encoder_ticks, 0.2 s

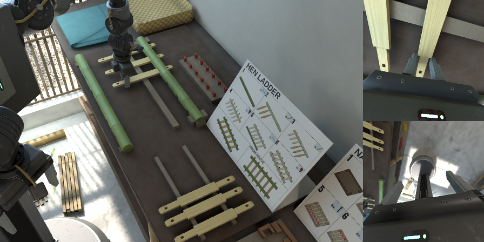R joints 120 17 -95 130 -74 24 -154, 373 -100 423, 0 0 -100, 0 -100 0, 110. L joints 31 93 -123 99 1 -6 -36, 49 634 33, -1 0 -100, 83 -56 -1, 32. Torso joints 921. Base. Camera 818 -300 1092, -32 59 -74, 88 48 0
3413,2237,968,3531,1211,2323,297,110,2405,3108,650,3176,2058,1977,1638,32,921,0,0,2048

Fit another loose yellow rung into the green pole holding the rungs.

3413,2238,969,3533,1212,2323,298,110,2414,3161,681,3225,2015,1972,1618,32,921,0,0,2048
